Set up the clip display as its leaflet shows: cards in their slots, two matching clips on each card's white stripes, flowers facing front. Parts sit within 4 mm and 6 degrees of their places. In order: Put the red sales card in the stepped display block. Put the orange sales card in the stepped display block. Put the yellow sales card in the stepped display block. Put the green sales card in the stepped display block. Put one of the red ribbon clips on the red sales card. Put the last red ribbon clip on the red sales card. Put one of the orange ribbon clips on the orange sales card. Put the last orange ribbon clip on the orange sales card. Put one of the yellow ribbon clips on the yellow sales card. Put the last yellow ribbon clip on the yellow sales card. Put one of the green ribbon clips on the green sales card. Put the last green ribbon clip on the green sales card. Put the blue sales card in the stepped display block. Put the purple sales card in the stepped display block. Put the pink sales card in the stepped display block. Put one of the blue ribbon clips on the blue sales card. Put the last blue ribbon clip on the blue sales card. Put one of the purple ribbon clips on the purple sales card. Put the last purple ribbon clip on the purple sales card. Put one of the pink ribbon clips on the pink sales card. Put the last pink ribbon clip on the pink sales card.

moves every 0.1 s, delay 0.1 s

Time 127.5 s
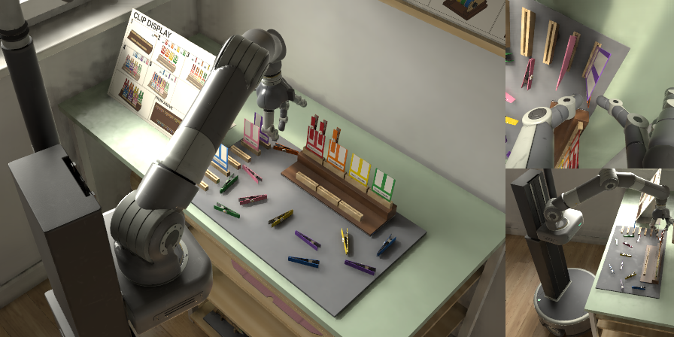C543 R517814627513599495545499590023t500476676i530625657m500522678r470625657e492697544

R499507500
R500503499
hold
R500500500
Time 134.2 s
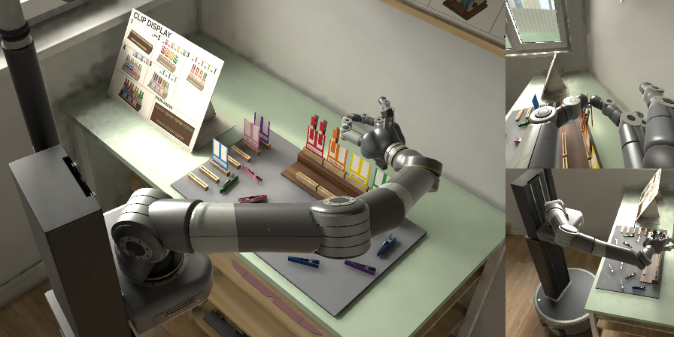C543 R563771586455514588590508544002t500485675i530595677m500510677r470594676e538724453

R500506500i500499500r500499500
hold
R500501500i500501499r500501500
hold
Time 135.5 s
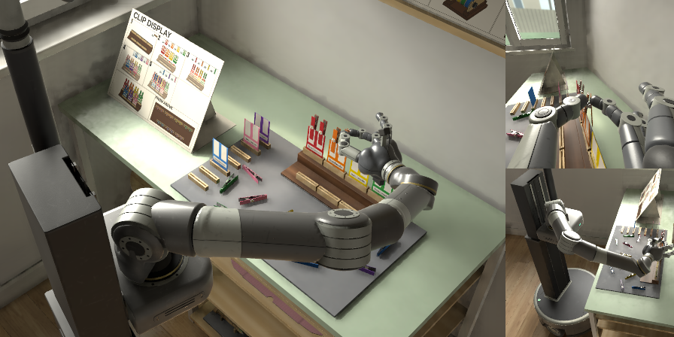C543 R563784586455513589590508544004t500484676i530594676m500511677r470594677e540733453

R500508500
hold
hold
hold
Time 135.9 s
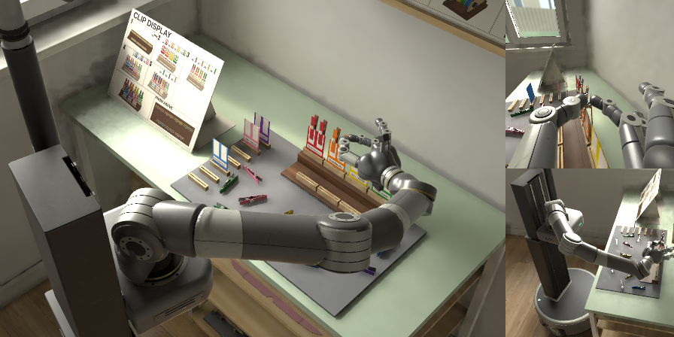C543 R563788586456513589590508544004t500484676i530594676m500511677r470594677e540735454

Rt500504498m500493497
R500500500500500501500t500501500m500499500
Rt500499500m500501500
R500500500500500500500t500498500m500502500
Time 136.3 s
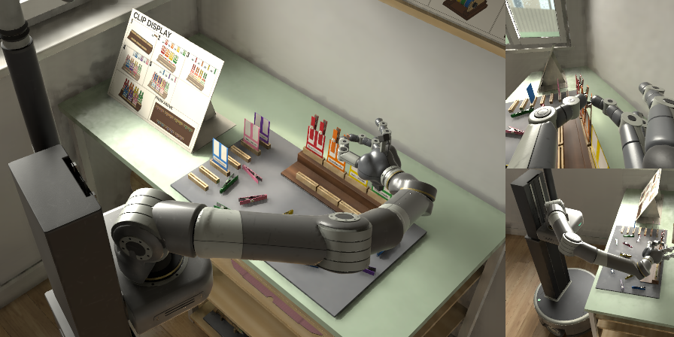C543 R563788585455513589590509544008t500482676i530594676m500514679r470594677e540735454

Rt500497500m500501499
Rt500493500i500509496m500507499r500509496
Rt500492499i500519489m500508499r500517491
Rt500496499i500520489m500506500r500519489
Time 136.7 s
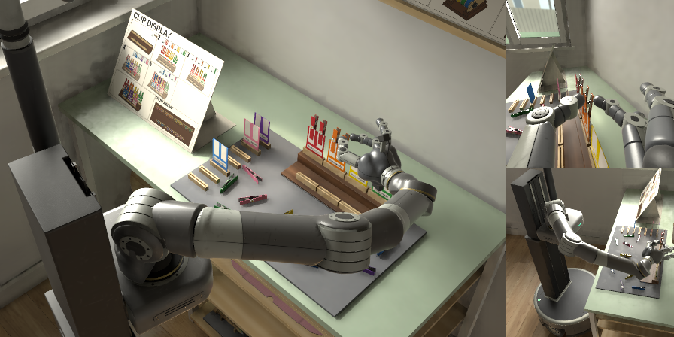C543 R563788585456513589590509544017t500478676i530599674m500518678r470599675e540735454

R501497498t500499500i500519487r500516490
R501493496i500513491r500513490
R501486493498500500500i500508493r500510492
R499480491496501501500i500505496r500507494
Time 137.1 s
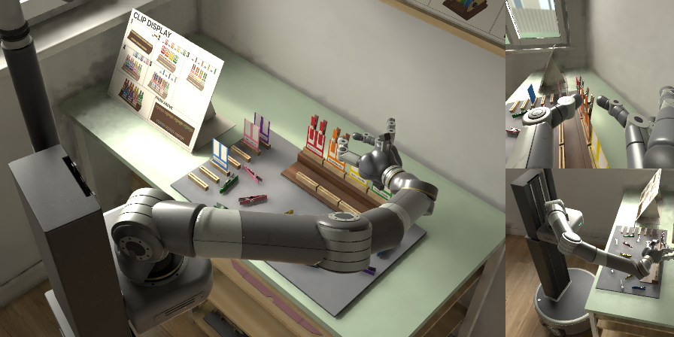C543 R564786584456513589590509544024t500475676i530621660m500522678r470619662e540734453

R491479489489502502500
R482482487483504503500r500502498e483443490
R477485486480506504500e478441490
R477489485478507504500e474439496
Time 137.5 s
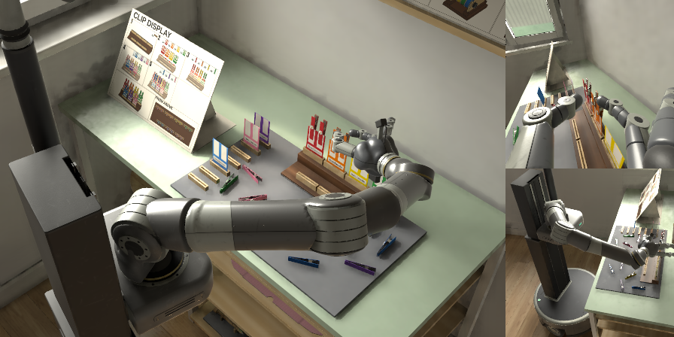C543 R559778579459528587591520536024t500475676i530625657m500522678r470624658e535716449

R477492485478508504500e470437506
R476494486479508504500
R475502485479509503500
R475513485478511502500
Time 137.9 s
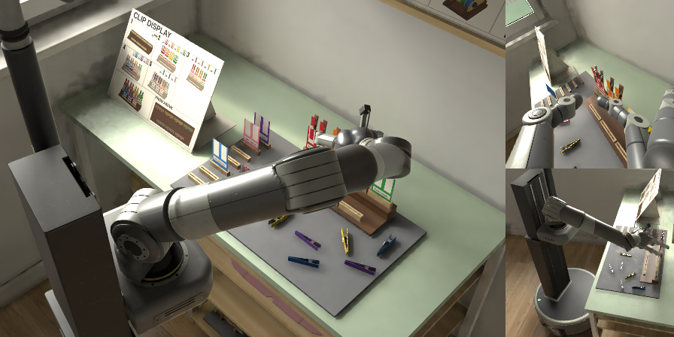C543 R548775572468553578593535515024t500475676i530625657m500522678r470624657e522690450

R474522485478512502500
R474527486479513502500
R474529485479514501500
R474529485479514500500
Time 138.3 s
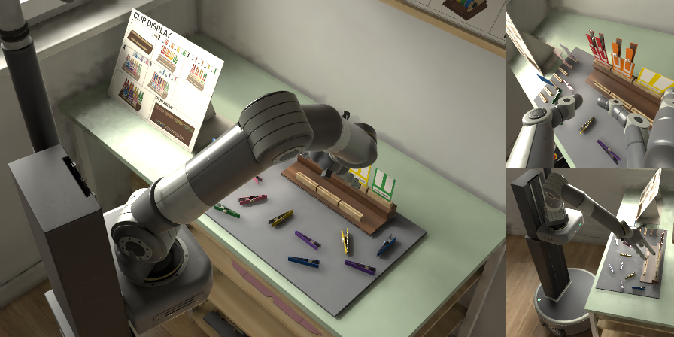C543 R537786565479575563591539484024t500475676i530625657m500522678r470625657e507671462

R474527486480515499500
R475527486481515498500e472482537
R477525487483514498500e477488532
R481521490486512497500e481492529
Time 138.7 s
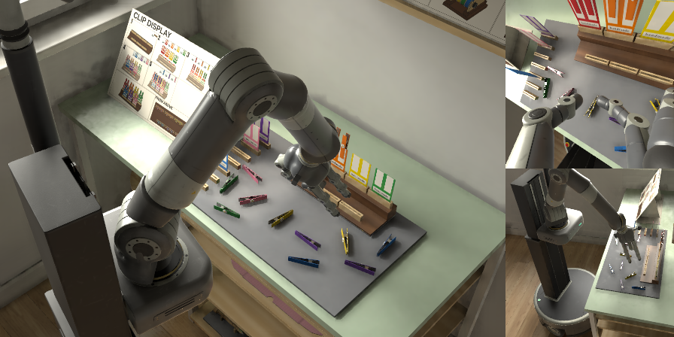C543 R526799558492590542584529453024t500475676i530625657m500522678r470625657e495661477

R483519491487511497500e483494529
R483518491488511497500e484496530
R485517493490510497500e483498529
R486515494491509497500e483499529
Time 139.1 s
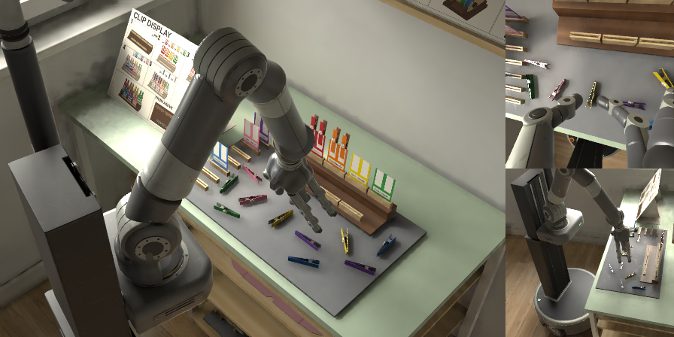C543 R519808554501596527574517435024t500475676i530625657m500522678r470625657e488659489

R486515493491508497500e483500530
R487514493491508497500e483501531
R488514494492508497500e483503530
R489513494493507496500e484504527
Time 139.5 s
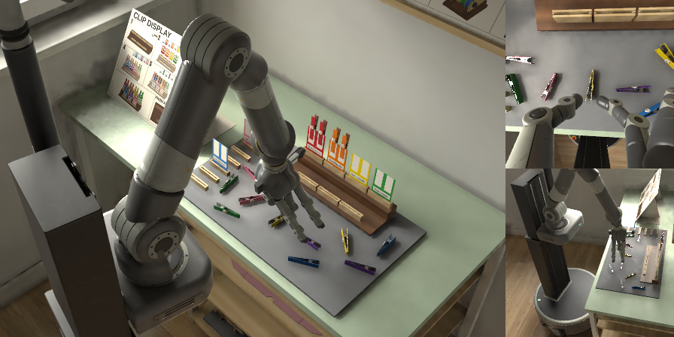C543 R514814551508599514565505425024t500475676i530625657m500522678r470625657e481659501

R493508496495505497500
R497503499
hold
hold
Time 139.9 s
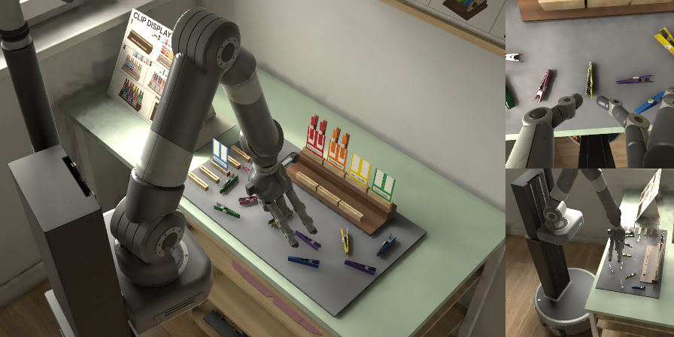C543 R511817549512599508561499420024t500475676i530625657m500522678r470625657e477660509

hold
R500503500
R500507499499500500500
R500512500
R500515500
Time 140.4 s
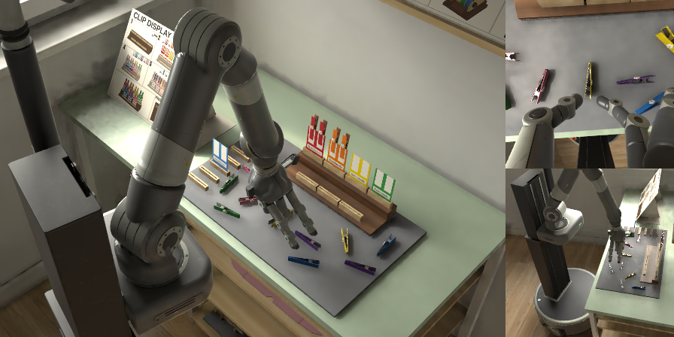C543 R511819549512599507561499421024t500475676i530625657m500522678r470625657e477661511

R500514500
R500512500
R500508500
R500505499
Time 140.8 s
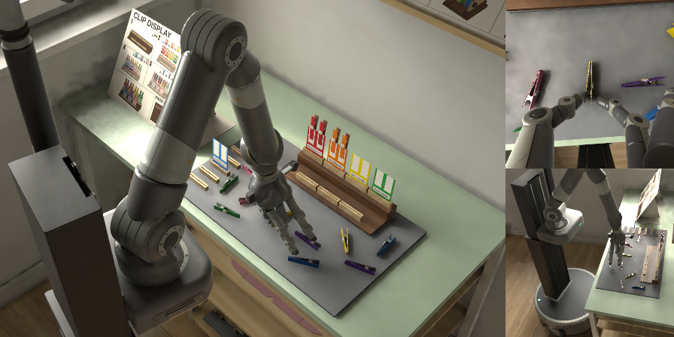C543 R511825549511599507561499421024t500475676i530625657m500522678r470625657e480664516

hold
hold
hold
hold
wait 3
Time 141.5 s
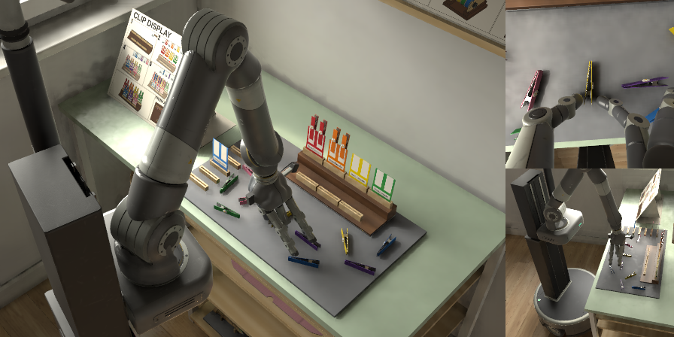C543 R511826549512599507561499421024t500475676i530625657m500522678r470625657e480665517

Rt500505500m500496500
R500501500500500499500
Rt500506500m500495500
R500501499499500500500t500506499m500495500
Rt500506499m500495500
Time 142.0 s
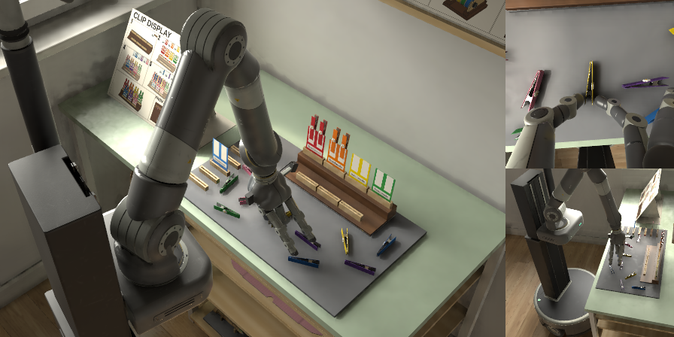C543 R511826550512599508561499421018t500478676i530625657m500519678r470625657e480665517

Rt500506499m500495500
Rt500503500m500500501
Rt500507497i500499501m500489495r500497502
R501499499t500515494i500495504m500477489r500493506
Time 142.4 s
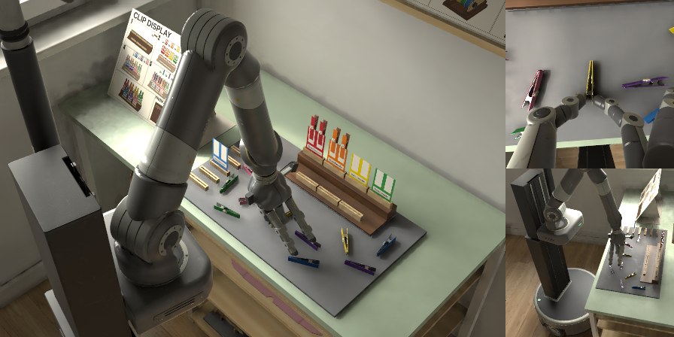C543 R511826550512599507561499421011t500481676i530625657m500516679r470625657e480665517

R501495499t500521490i500491507m500469483r500492506
R501488500501501500500i500492506m500473486r500492506
R503482501502503501500t500514494i500492506m500481491r500492506
R508481503505506504500t500508497i500492505m500489496r500492505
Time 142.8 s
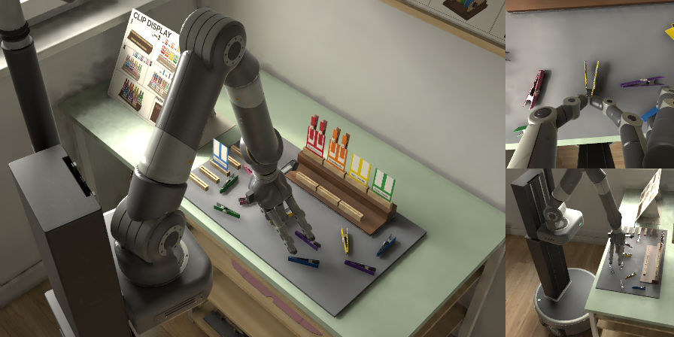C543 R511823549512599507560499420003t500484675i530617663m500510676r470616663e479663515

R512482505508509506500i500492505r500492505
R515483505509511507500t500511496i500492505m500485494r500492505e516496469
R516484506509512509500t500513495i500492505m500481492r500492505e516498472
R517485508510512510500t500515494i500492505m500479490r500492504e518500472
